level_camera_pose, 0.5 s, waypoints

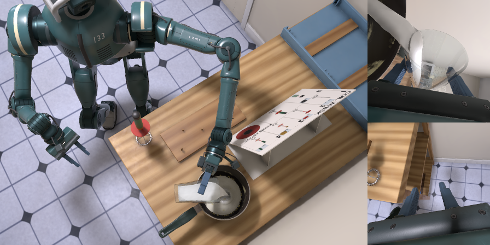R -367 1241 299, 50 78 -37, -61 1 -79, 45. L 73 1164 165, -36 7 -93, -1 -100 -8, 82. Base. Camera 1331, 1 94 33, 100 -1 0
R408810325550578463439501421045 L518791291464507407499400492082 B500500500

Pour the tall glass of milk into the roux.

L521788291464495407524403495074
